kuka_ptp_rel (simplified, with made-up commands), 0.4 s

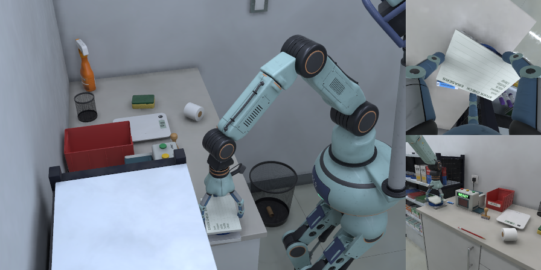R joints -19 28 94 -3 50 -65, 481 174 953, -1 0 -100, 7 100 0, 116, tips 0 -65 147, 58 33 147, -58 33 147. Torso joints 272. Camera 744 1243 2048, -16 -79 -59, -98 21 -2

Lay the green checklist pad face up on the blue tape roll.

PTP_REL {A1 0.04, A2 0.48, A3 0.04, A4 -0.02, A5 -0.52, A6 -0.01}
GRIP(118.3)
SET_thumb({thumb_x 0.0, thumb_y -9.3, thumb_z -0.6})
SET_index({index_x 16.6, index_y 7.4, index_z -1.0})
SET_middle({middle_x -16.1, middle_y 7.8, middle_z -1.2})
